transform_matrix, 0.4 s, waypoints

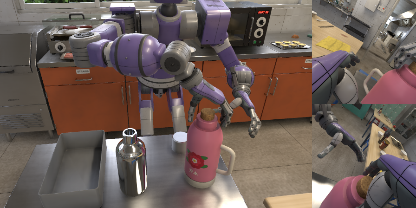R 522 48 248, 0 -1 -100, 18 98 -1, 81, tips 15 -2 124, 21 94 125, 4 94 125, -13 94 122. L 463 158 185, 42 -78 -47, -88 -47 0, 96, tips 15 30 112, 21 -123 112, 4 -124 113, -12 -125 110. Base. Camera 1068 -177 633, -86 11 -50, 13 99 0
right matrix: -0.984 0.177 -0.001 0.522 0.177 0.984 -0.006 0.048 0.000 -0.006 -1.000 0.248; gripper: 0.081; thumb: 0.015 -0.002 0.124; index: 0.021 0.094 0.125; middle: 0.004 0.094 0.125; ring: -0.013 0.094 0.122
left matrix: 0.218 -0.883 0.417 0.463 -0.412 -0.470 -0.781 0.158 0.885 -0.002 -0.466 0.185; gripper: 0.096; thumb: 0.015 0.030 0.112; index: 0.021 -0.123 0.112; middle: 0.004 -0.124 0.113; ring: -0.012 -0.125 0.110
base: 0.000 0.000 0.000

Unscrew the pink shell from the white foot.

right matrix: -0.600 0.800 -0.009 0.521 0.800 0.600 -0.001 0.050 0.005 -0.008 -1.000 0.248; gripper: 0.082; thumb: 0.015 -0.003 0.124; index: 0.021 0.095 0.125; middle: 0.004 0.095 0.125; ring: -0.013 0.095 0.121
left matrix: 0.208 -0.884 0.420 0.463 -0.414 -0.468 -0.780 0.158 0.886 -0.012 -0.463 0.184; thumb: 0.016 0.031 0.112; index: 0.021 -0.125 0.112; middle: 0.003 -0.124 0.114; ring: -0.013 -0.126 0.110
base: 0.000 0.000 -0.001
